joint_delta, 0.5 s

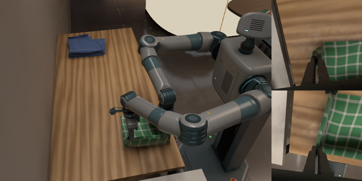R joints 97 1 -102 100 -86 72 -82, 489 145 908, 0 10 -100, -1 -100 -10, 8. L joints 99 22 -108 86 96 -82 -119, 665 130 908, 0 10 -99, -1 -99 -10, 8. Torso joints 675. Base. Camera 809 887 1972, -16 -71 -68, -98 21 0

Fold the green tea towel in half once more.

R499502500502500500500500 L500499500499500500500497
